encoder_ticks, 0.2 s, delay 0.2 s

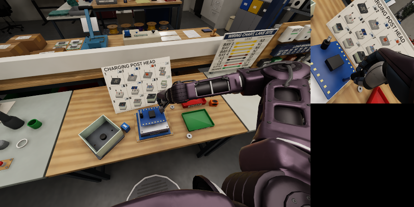R joints 95 52 -116 126 41 -57 71, 465 -133 177, 3 -7 -100, 94 33 0, 10, tips 12 26 105, 20 48 105, 5 48 106, -9 36 47, -18 35 42. Torso joints 728. Base. Head -13 52. Camera 125 -19 643, 61 -13 -78, -22 -98 0
3134,2645,733,3478,2513,1399,2856,10,12,26,105,20,48,105,5,48,106,-9,36,47,-18,35,42,728,0,0,2048,1904,2634

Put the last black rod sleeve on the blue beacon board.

3085,2630,710,3451,2441,1422,2893,0,12,37,102,19,44,103,5,41,102,-9,35,48,-18,35,42,728,0,0,2048,1904,2634
